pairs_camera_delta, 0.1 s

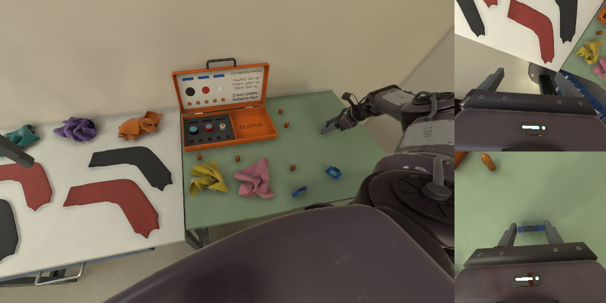R 473 -119 829, -40 25 88, 61 -65 46, 58. L -416 37 296, 1 58 81, 89 -37 26, 110. Base. Head -26 54. Camera 640, 0 -58 -81

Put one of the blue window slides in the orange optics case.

R: position x=+0 y=+0 z=+1 grip=-3 | L: position x=+0 y=+0 z=+0 rotation rx=+0.0 ry=+0.1 rz=+0.0 | base forward=+0 left=+0 turn_left=+0.0
